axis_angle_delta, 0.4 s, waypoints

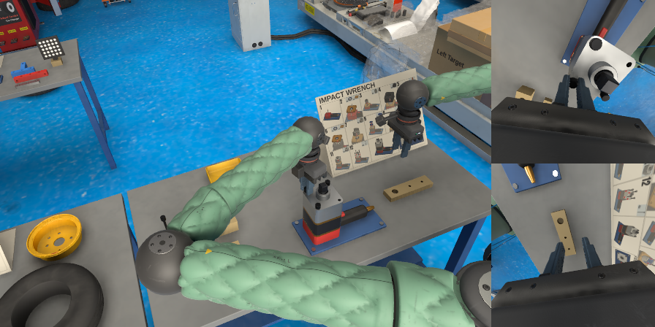R 612 -196 172, 0 0 -100, 98 -19 0, 34. L 641 162 189, 0 0 -100, -100 -5 0, 14. Camera 3 675 1035, 66 -33 -67, -52 -85 -9

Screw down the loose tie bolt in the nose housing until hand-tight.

right position: 0.0 0.1 -0.2; rotation: -0.73 -0.68 -0.01 0.4
left position: -0.1 0.1 0.0; rotation: 0.00 0.00 -1.00 51.6; gripper: 0.6
